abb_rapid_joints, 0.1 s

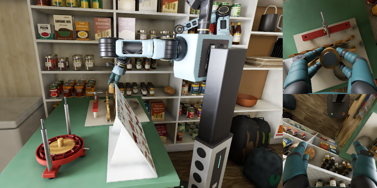R joints -19 147 35 122 -42 66 139, 376 -167 358, 0 0 -100, 0 100 0, 112, tips 19 -66 131, 19 66 131, -19 66 131, -19 -66 131. L joints 90 61 -100 112 -117 85 13, 499 313 207, 27 29 -92, 75 -66 1, 27, tips 19 22 129, 19 -22 130, -19 -23 130, -19 23 130. Torso joints 877. Base. Camera -519 825 507, 76 -57 -31, -59 -81 3
T_ROB_R: MoveAbsJ [-19.4,146.7,34.8,122.1,-42.0,66.4,139.2], vmax, fine, tool0;
T_ROB_R: g_MoveTo 111.7;
T_ROB_R: Set_thumb [18.6,-65.9,131.2];
T_ROB_R: Set_index [18.6,65.7,131.2];
T_ROB_R: Set_middle [-18.6,65.7,131.2];
T_ROB_R: Set_ring [-18.6,-65.7,131.2];
T_ROB_L: MoveAbsJ [90.3,61.4,-100.1,112.3,-117.1,84.8,12.8], vmax, fine, tool0;
T_ROB_L: g_MoveTo 27.5;
T_ROB_L: Set_thumb [19.0,22.0,129.3];
T_ROB_L: Set_index [18.6,-21.7,130.0];
T_ROB_L: Set_middle [-18.6,-22.6,130.4];
T_ROB_L: Set_ring [-18.6,22.8,130.3];
Set_torso [876.5];
Set_base [0.0,0.0,0.0];

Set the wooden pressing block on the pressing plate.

T_ROB_R: MoveAbsJ [-19.4,146.7,34.8,122.1,-42.1,66.4,139.3], vmax, fine, tool0;
T_ROB_L: MoveAbsJ [90.4,76.2,-100.6,122.3,-118.4,84.5,9.4], vmax, fine, tool0;
T_ROB_L: g_MoveTo 12.9;
T_ROB_L: Set_thumb [18.1,-2.4,118.8];
T_ROB_L: Set_index [18.6,17.0,108.1];
T_ROB_L: Set_middle [-18.6,18.1,107.4];
T_ROB_L: Set_ring [-18.6,-17.2,107.3];
Set_base [0.0,0.1,0.0];
